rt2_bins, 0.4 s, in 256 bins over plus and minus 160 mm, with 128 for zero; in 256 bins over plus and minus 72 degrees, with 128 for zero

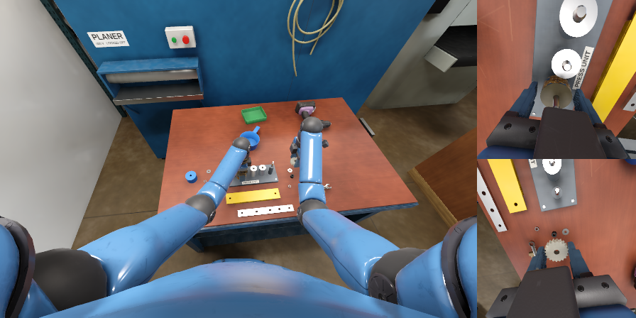R 580 -276 147, -1 0 -100, 99 11 -1, 44. L 572 -15 47, 0 0 -100, -99 -11 0, 73. Base. Head 0 55. Camera 103 -1 845, 57 0 -82, 0 -100 0

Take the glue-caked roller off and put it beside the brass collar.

0 128 128 128 128 128 128 162 128 128 128 128 128 128 180 128 128 128 128 128
